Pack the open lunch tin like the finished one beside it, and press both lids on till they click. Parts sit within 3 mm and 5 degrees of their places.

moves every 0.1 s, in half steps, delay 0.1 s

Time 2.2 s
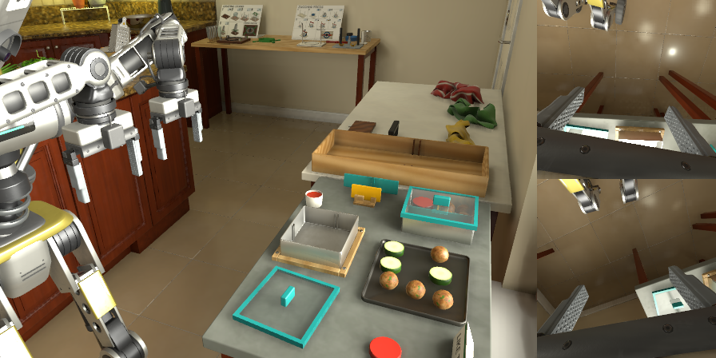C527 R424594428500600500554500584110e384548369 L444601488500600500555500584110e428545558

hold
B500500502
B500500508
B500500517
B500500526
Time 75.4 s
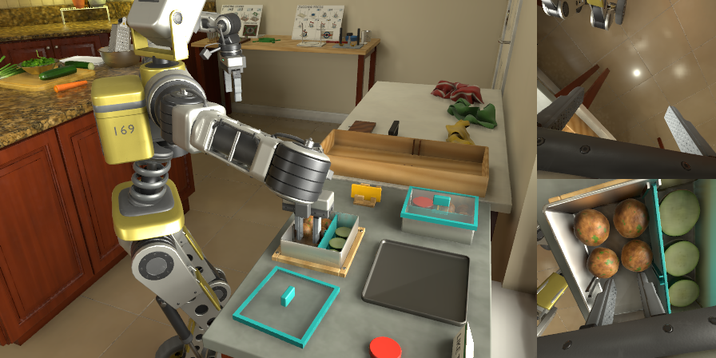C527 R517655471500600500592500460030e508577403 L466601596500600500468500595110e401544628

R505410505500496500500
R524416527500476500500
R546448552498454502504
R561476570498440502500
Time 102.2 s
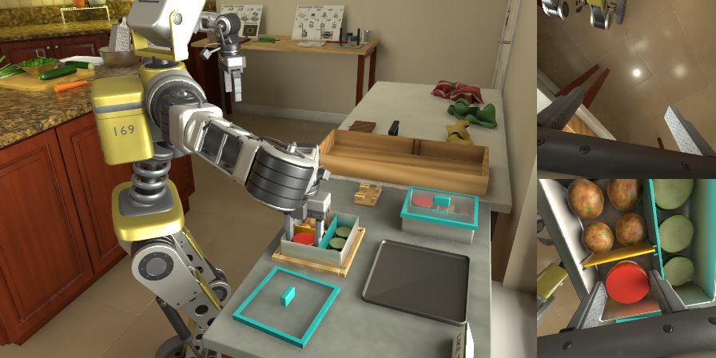C527 R515653464500600500592500460060e501576397 L466601596500600500468500595110e401544628

hold
hold
hold
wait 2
R500458500e495482495
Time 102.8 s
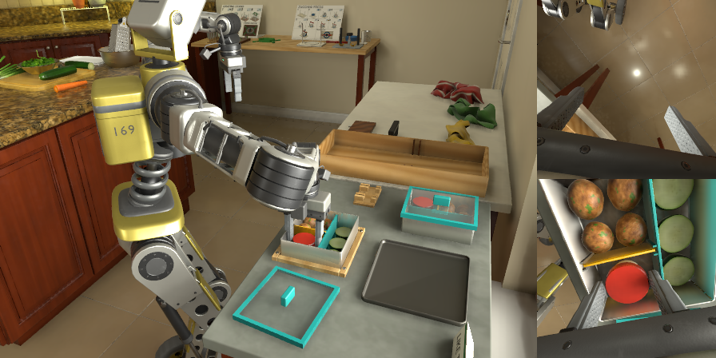C527 R514652464500600500592500460060e501576397 L466601596500600500468500595110e401544628

R499420494
R491432463500504500500
R479468426500506500476
R474490407500506500500
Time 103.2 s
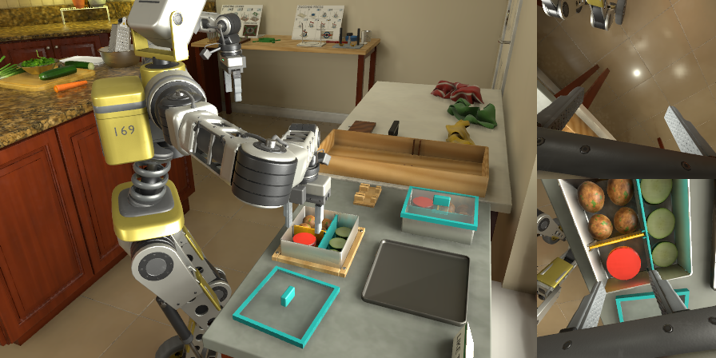C527 R513640456500600500591500458040e489572389 L466601596500600500468500595110e401544628

R476496404500506500500
R476500406498508500500
R476504406498508500500
R476512406500506500500e382504493
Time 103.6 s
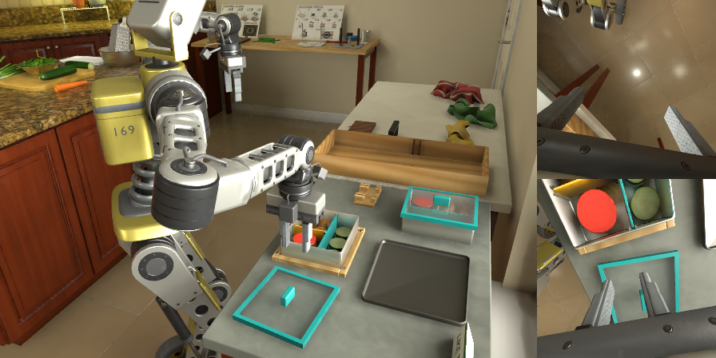C527 R507640436500600500588500453036e462573381 L466601596500600500468500595110e401544628

R477522412500506500500e397502501
R482534434498506500500e438500505
R490540459
R495528482
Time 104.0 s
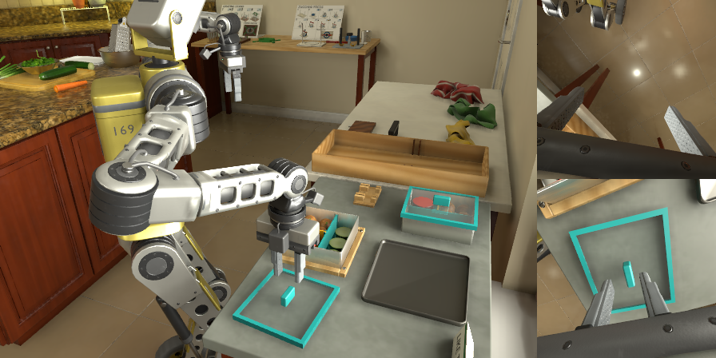C527 R504646421500600500587500450036e446573381 L466601596500600500468500595110e401544628

R499510494
hold
hold
R500518502
R500538502
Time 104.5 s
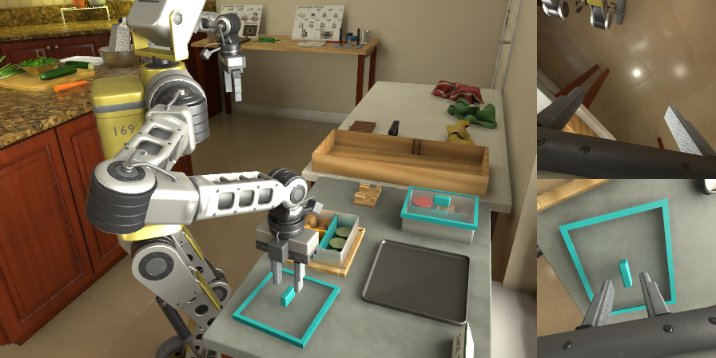C527 R504648421500600500587499450036e447573381 L466601596500600500468500595110e401544628

R500546500
R500542500
R500526500
R500508500
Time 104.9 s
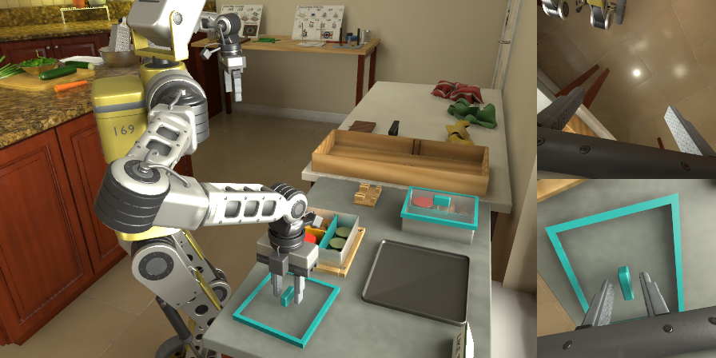C527 R504657421500600500587500450036e451572381 L466601596500600500468500595110e401544628

hold
R500498500502500500464
R500500500
hold
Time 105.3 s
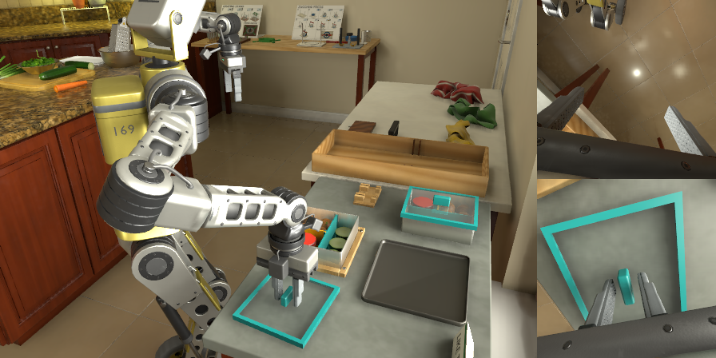C527 R504657421500600500587500450012e451572381 L466601596500600500468500595110e401544628

hold
hold
hold
R500466500e482504503
R500430502e464506503
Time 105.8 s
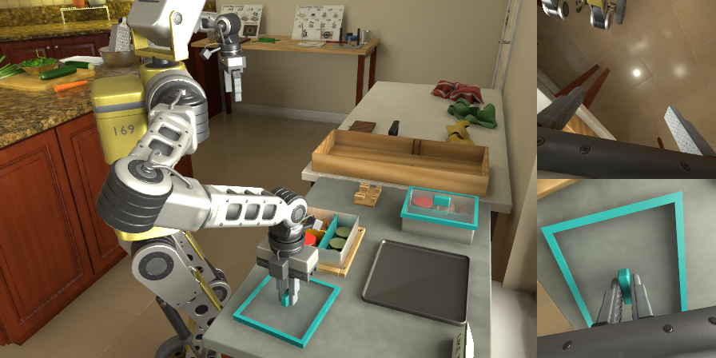C527 R504652421500600500587500450012e450573381 L466601596500600500468500595110e401544628

R500416500e466504505
R501420504e482504505
R512438525
R523460549500498502500
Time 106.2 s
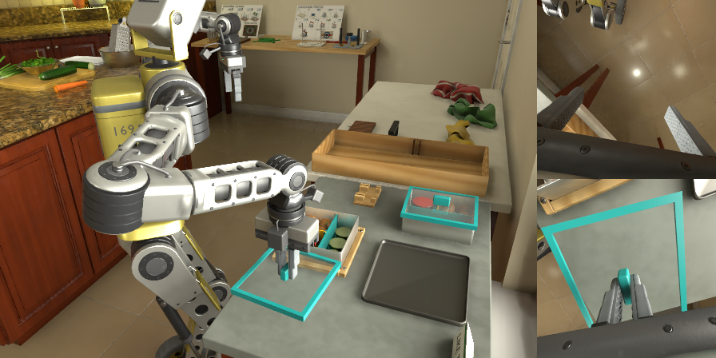C527 R504638423500600501587500450012e446574381 L466601596500600500468500595110e401544628

R532480570498494502500
R536492582500494500500
R537498588500494498500
R537500590500494500500
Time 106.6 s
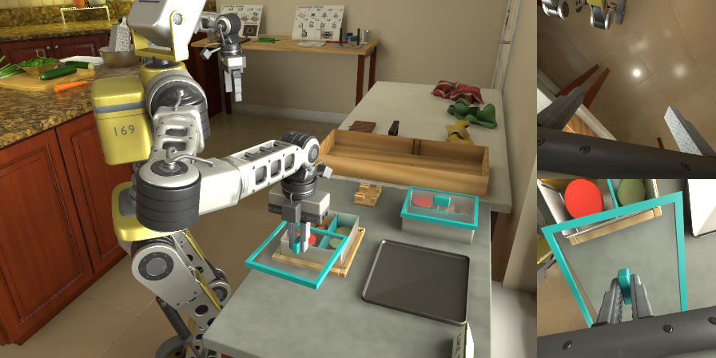C527 R512636440500600500589500454012e469573382 L466601596500600500468500595110e401544628

R540500591500494500500
R542500591502494500500
R540502591502494500500
R537506588502494500500e600492562
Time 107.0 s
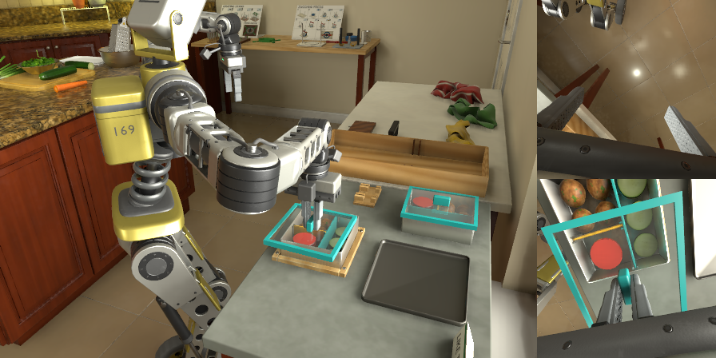C527 R520636459499600500591500458012e495572392 L466601596500600500468500595110e401544628

R531514574e581494559
R524520553500496498500e555498547
R512516527
R503504508
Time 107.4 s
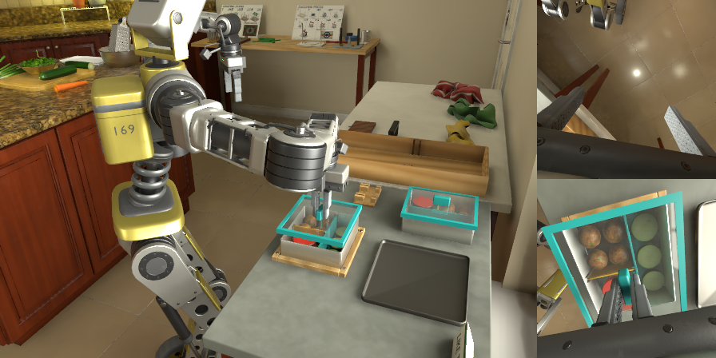C527 R525640471500600500592500460012e508571403 L466601596500600500468500595110e401544628

R500500500
hold
R500502500
R500512500
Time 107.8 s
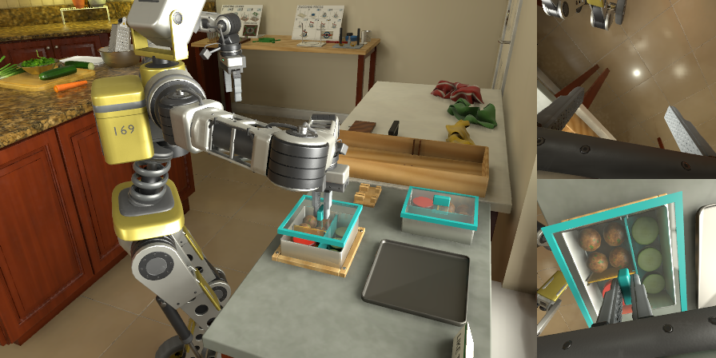C527 R525640472500600500592500460012e508571403 L466601596500600500468500595110e401544628

R500524500
R500524500
R500518498
R500512500
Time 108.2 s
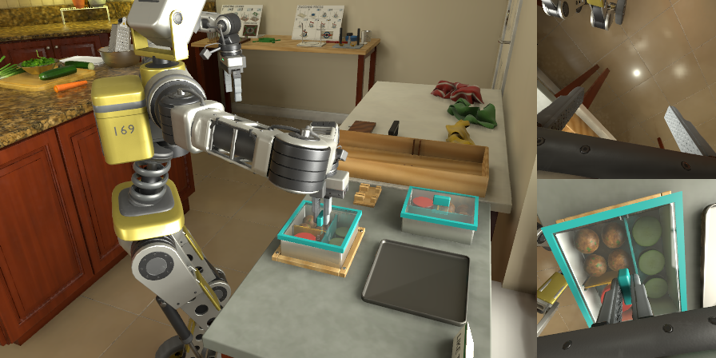C527 R525644471500600500592500460012e509573403 L466601596500600500468500595110e401544628

R500512500
hold
hold
R502508500
R502512500
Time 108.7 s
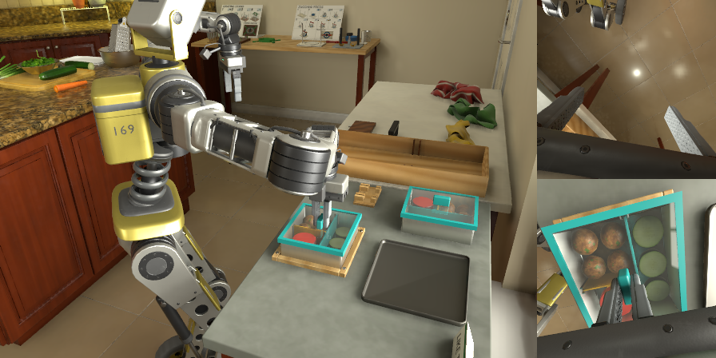C527 R525646471500600500592500460012e509573403 L466601596500600500468500595110e401544628

R502518500
R502524500
R500530498
R500534498
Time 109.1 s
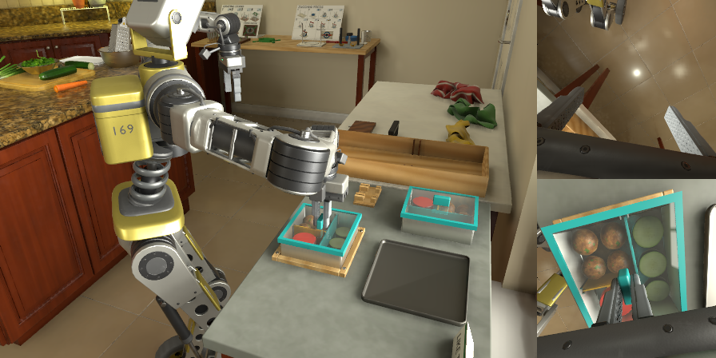C527 R525646472500600500592500460012e509574403 L466601596500600500468500595110e402544628

R502534498
hold
hold
R502522498
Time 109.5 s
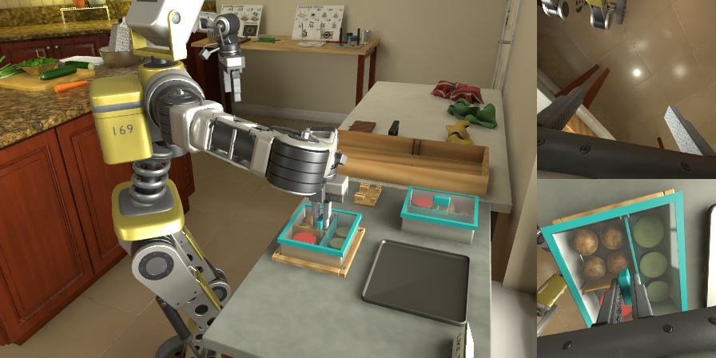C527 R525646472500600500592500460012e509574403 L466601596500600500468500595110e402544628

R502514498
R502506500
R502498500
R502494500
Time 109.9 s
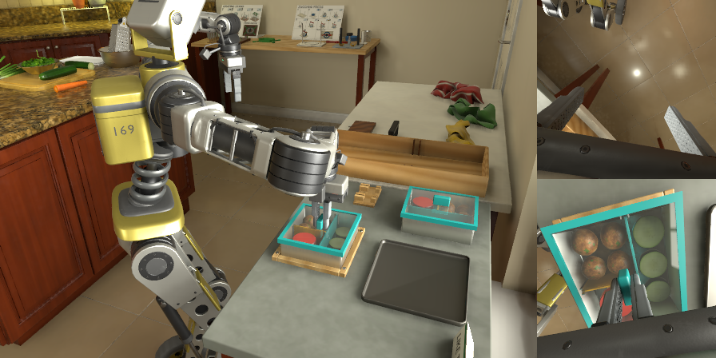C527 R525646472500600500592500460012e509574403 L466601596500600500468500595110e401544628

R502492500
hold
R502492500500500500500
hold
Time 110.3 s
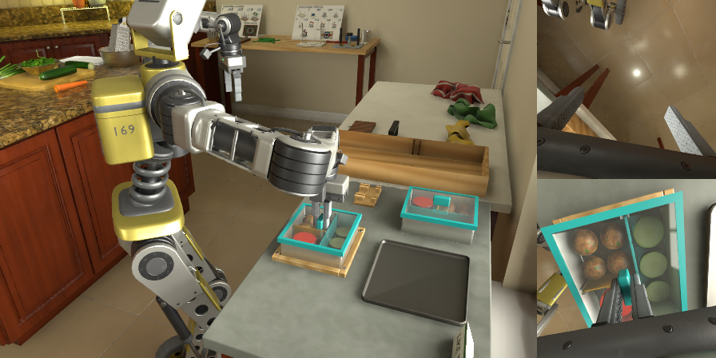C527 R525646471499600500592501460012e509574403 L466601596500600500468500595110e401544628

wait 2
R500500500
R500502500500500498528
R502502500
hold
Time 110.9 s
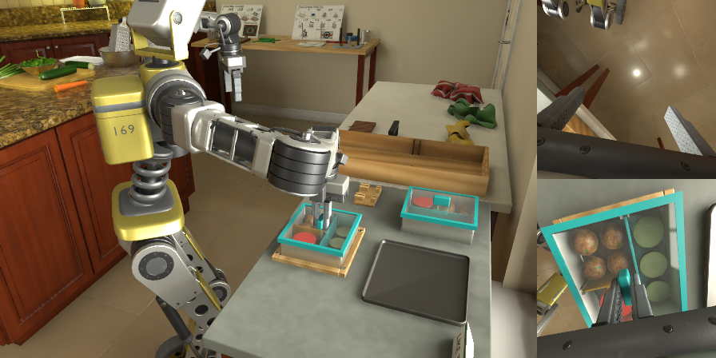C527 R526646471500600500592500460040e509574403 L466601596500600500468500595110e401544628

hold
R498498500
R498476500
R498452500
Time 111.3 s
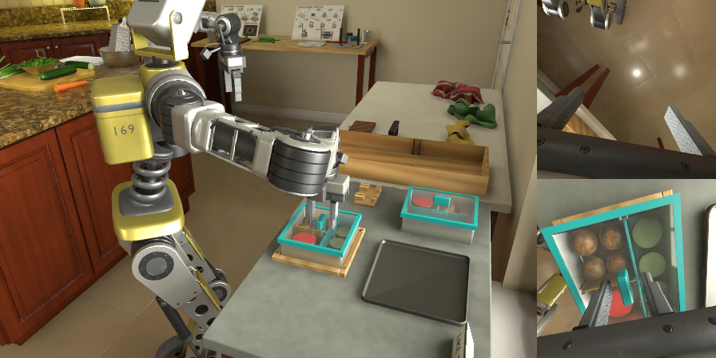C527 R526642471500600500592500460040e508573403 L466601596500600500468500595110e401544628

R496434499
R491424495
R481420495
R473420492500500500540e484474488
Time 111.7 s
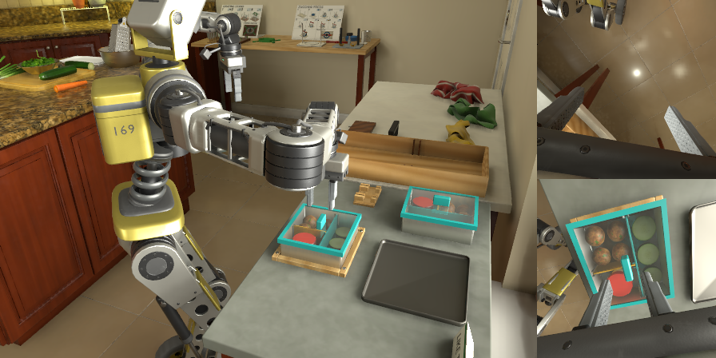C527 R523628471500600500592500460040e506569401 L466601596500600500468500595110e401544628

R472430490e484476490
R475446492e486484490
R485470494e493494497
Re498496498
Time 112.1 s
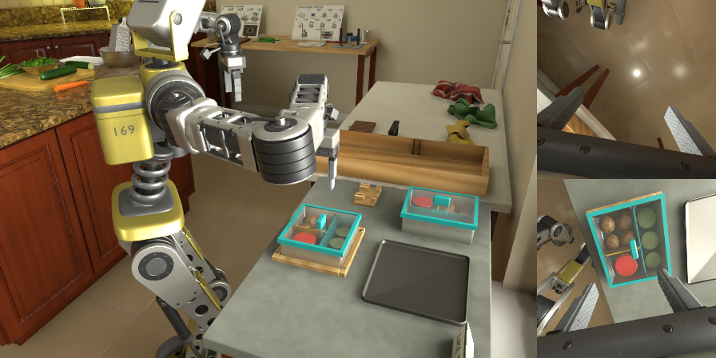C527 R518616469500600500592500460080e503565398 L466601596500600500468500595110e401544628

hold
hold
hold
hold
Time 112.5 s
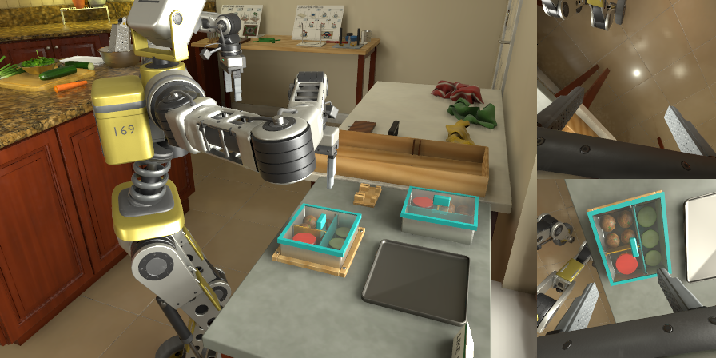C527 R518616469500600500592500460080e503565398 L466601596500600500468500595110e401544628

hold
hold
hold
hold
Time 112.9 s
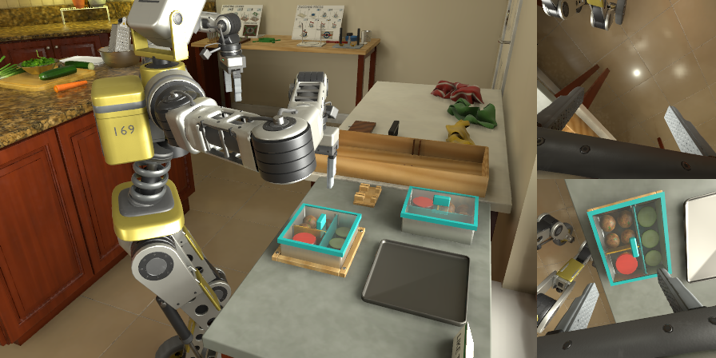C527 R518616469500600500592500460080e503565398 L466601596500600500468500595110e401544628

hold
hold
hold
hold
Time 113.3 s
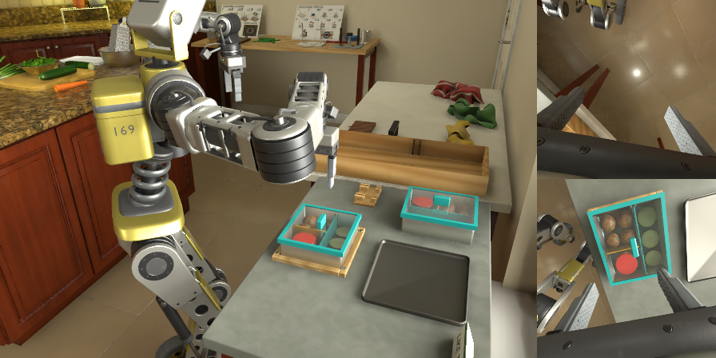C527 R518616469500600500592500460080e503565398 L466601596500600500468500595110e401544628

done
